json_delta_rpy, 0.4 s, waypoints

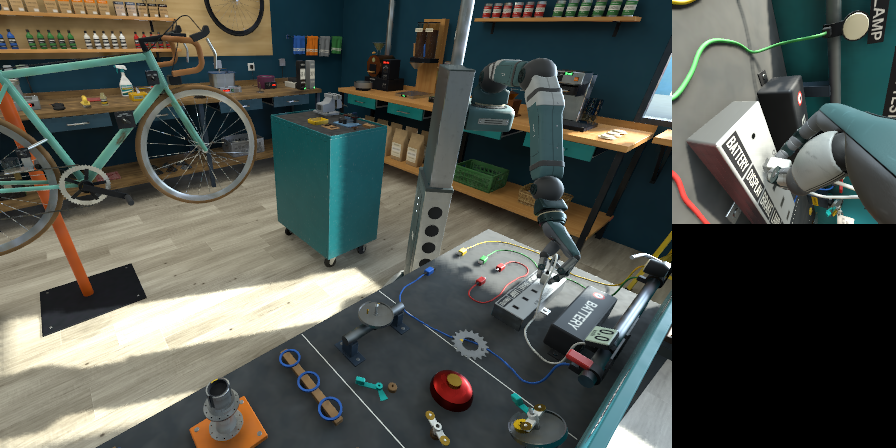R 74 -738 61, -47 -39 -79, 67 -74 -3, 2, tips 14 36 124, 16 60 125, 6 45 62. Base. Camera -402 -1492 597, -8 87 -49, 99 11 2

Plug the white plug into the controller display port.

{"arm": {"position": {"x": 0.5, "y": -3.6, "z": 1.0}, "rotation": {"roll": -0.4, "pitch": -0.3, "yaw": 0.0}, "grip": 0.00, "thumb": {"thumb_x": 4.1, "thumb_y": 12.9, "thumb_z": -4.5}, "index": {"index_x": 2.0, "index_y": -12.6, "index_z": -4.5}, "middle": {"middle_x": 0.0, "middle_y": 0.1, "middle_z": 0.0}}}
